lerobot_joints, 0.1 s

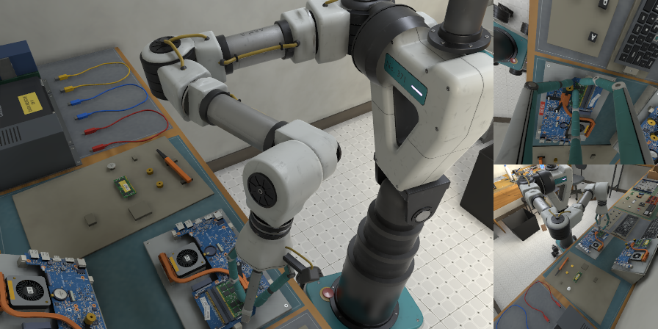R joints 89 6 -90 126 77 -97 119, 389 147 44, 14 1 -99, 99 0 14, 18, tips 0 -13 199, 14 8 199, -14 8 200. Torso joints 269. Base. Camera 492 487 694, -20 -71 -68, -96 28 0
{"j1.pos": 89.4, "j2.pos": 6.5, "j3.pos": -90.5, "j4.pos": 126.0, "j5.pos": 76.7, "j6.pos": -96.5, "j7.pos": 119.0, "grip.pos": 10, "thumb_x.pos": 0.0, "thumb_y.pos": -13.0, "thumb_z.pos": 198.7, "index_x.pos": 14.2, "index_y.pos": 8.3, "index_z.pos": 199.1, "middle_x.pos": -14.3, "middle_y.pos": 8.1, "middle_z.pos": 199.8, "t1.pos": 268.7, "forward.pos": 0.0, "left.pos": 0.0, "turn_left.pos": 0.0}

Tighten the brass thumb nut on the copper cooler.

{"j1.pos": 89.5, "j2.pos": 6.7, "j3.pos": -90.6, "j4.pos": 125.8, "j5.pos": 76.5, "j6.pos": -97.0, "j7.pos": 118.8, "grip.pos": 2, "thumb_x.pos": 0.0, "thumb_y.pos": -3.0, "thumb_z.pos": 194.7, "index_x.pos": 16.2, "index_y.pos": 9.3, "index_z.pos": 200.1, "middle_x.pos": -16.2, "middle_y.pos": 9.1, "middle_z.pos": 199.8, "t1.pos": 268.7, "forward.pos": 0.0, "left.pos": -0.2, "turn_left.pos": 0.0}
